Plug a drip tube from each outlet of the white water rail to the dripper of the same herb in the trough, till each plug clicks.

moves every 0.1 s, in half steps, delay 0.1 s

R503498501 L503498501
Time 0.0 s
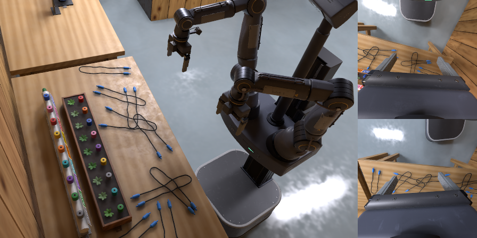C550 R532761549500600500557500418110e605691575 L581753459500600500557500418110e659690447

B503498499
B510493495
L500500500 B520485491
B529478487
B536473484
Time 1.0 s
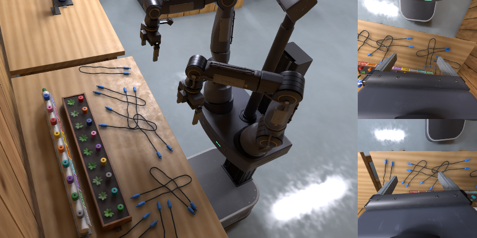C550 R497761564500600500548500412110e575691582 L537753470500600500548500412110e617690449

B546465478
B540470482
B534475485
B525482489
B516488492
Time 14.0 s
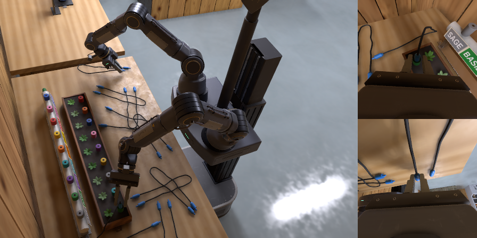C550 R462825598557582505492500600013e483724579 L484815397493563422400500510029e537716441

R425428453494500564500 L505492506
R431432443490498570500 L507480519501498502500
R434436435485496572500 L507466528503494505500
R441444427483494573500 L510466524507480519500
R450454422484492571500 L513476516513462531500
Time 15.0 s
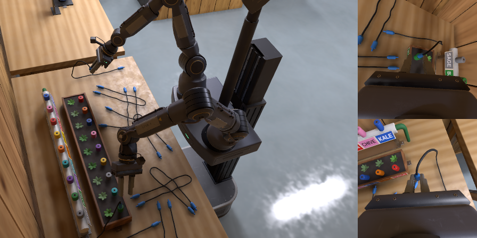C550 R430798561439578483477503597013e519695582 L489806403503574432418463456029e544709442

R467498394496484531500e445526496 L519492497513436538500
R471516398498482514500e436532489 L521494492510434538500
R478532426499482503500e440536488 L521496492508434534500
R487540451498484501500e447536493 L523498493505430533500
R496540475498490501500e458532501 L524498490504428530500
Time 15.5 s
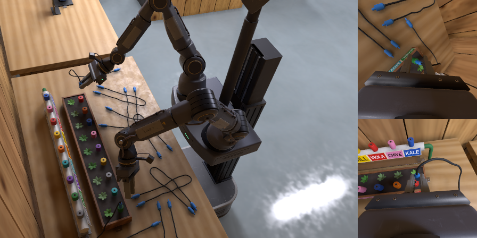C550 R422802537429564471462500592013e506702582 L493804402514583446476450417029e548708439

R501526493e475520504 L523498488503428528500
R502508499e489508501 L523500488502428526500
Re497502499 L527502487501426524500
L525504487499428521500
R502498499 L524504486496428518500
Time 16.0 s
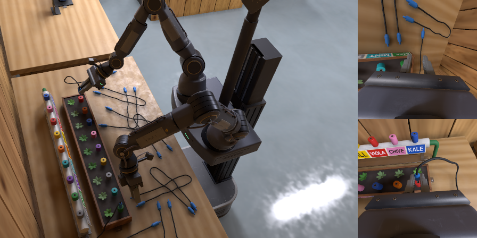C550 R422807535430564468459500591013e500706582 L500805398525589462547454425029e549709437

L524506486495426516500
L525506487494426514500
L527508487493424513500
L525508487491424509500
L524508486490422507500
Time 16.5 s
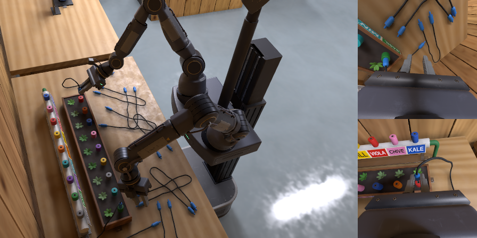C550 R422807535430564468459500591013e501706582 L506807395535591478590461479029e547711435

L523508488488424504500
L523510488487426502500
L523510488486426498500
L523510488487426496500e485528483
L522512491485424492500e484530481
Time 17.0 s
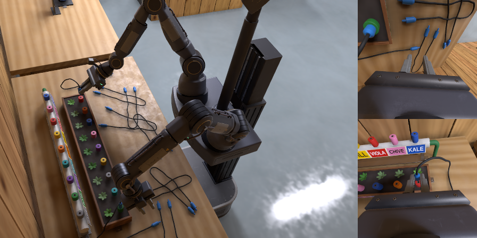C550 R422807535430564468459500591013e501706582 L511809391542590494584464541029e543716433

L521514492482426491500
L519514493480426488500
L517514494481428485500
L517514494480430483500
L517516494479430481500
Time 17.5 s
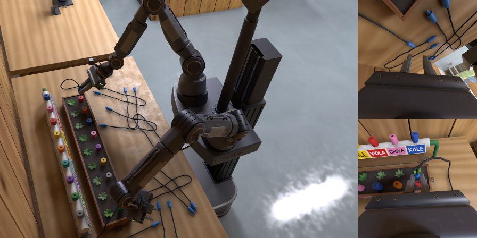C550 R422807535430564468459500591013e500706582 L517814389550586514524471593029e538725429

L513518496479430477500
L512518496479432475500
L508516498479440477500
L509514500482450478500
L507518501487466484500
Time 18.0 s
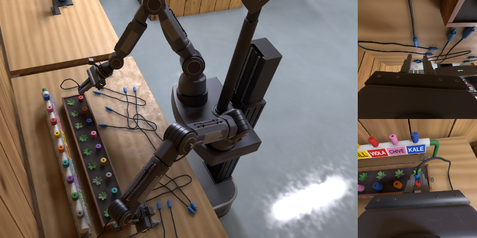C550 R422807535430564468459500591013e500706582 L519818387554579530460493591029e533737425

L504524500494482492500
L504518500498492496500
hold
hold
R502510504 L502514499498502501500
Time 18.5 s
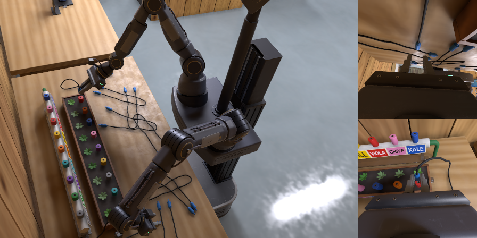C550 R422807535430564468459500591013e500706582 L520823387555576534448500585029e531743423

R502522504499500503500 L502532499
R501522502 L502538499
R503520501 L502534499
R503520501 L501524502
R504524503 L501516502
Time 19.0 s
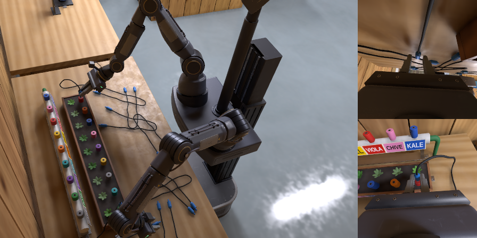C550 R422812535429563468459500591013e497710583 L520831387555577533448500586029e530747422

R504528503503500496500
R504538504504500491500 L501502502500502500471
R506544504505500488500
R507550505504500487500 L499500503500500500500
R509544504
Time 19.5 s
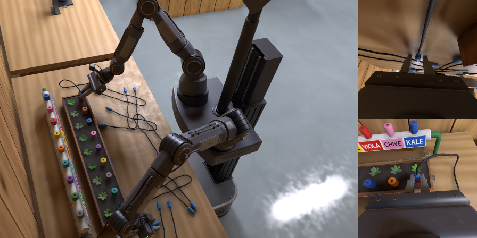C550 R422815535428562469459499591013e494712582 L520832387555577533449500586027e530749422

R507542505
R507532505502500490500
R506518504501500493500
R504506503501500497500e501504506
R504498503e502502513
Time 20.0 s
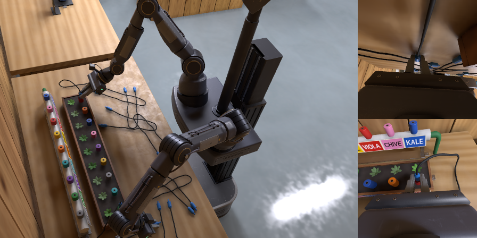C550 R422815535428562468459500591013e494713583 L520832387555576533449500586013e530749422

R504496503e502500508
R504496503500500500500e500498500
L501500502
hold
R504496503500500500516 L501496502
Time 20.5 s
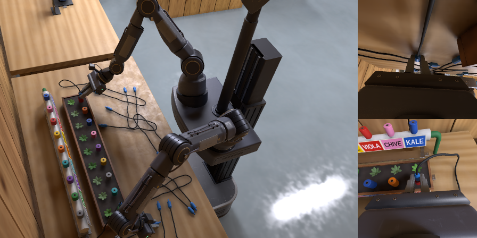C550 R422815535429563468459500591013e494713585 L520832387555577533449500586013e530749422

R503498501 L499478503497500504500
R501500502 L495452503494500510500
R502498504 L486432503485500523500
R504498503 L473418505477500538500
R504496504 L455412509472500552500
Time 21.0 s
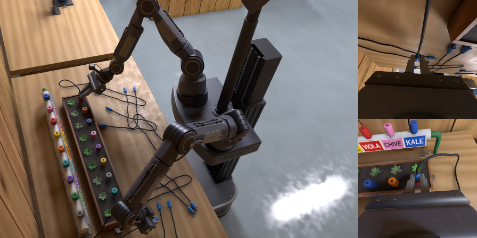C550 R422815535429563468459500591013e494713585 L517821387545585526449500586013e532737426

R510492506 L440408510469502563500
R523480511 L429414511470506569500
R535468516 L423422512474510569500
R549454522 L412428513477514570500
R564444529 L406434514476518568500e578458503
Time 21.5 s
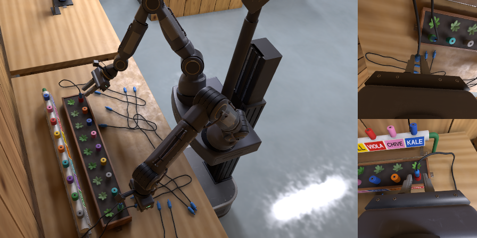C550 R427810538429563468459500591029e499709587 L499798391486599501456493589013e554705438

R574436532 L402442514473520567500
R579430537 L402450514471520566500
R570432537503500496500 L405462512473520558500
R561434537505498493500 L405470512474520551500
R547446546513496482500 L404480510481522538500
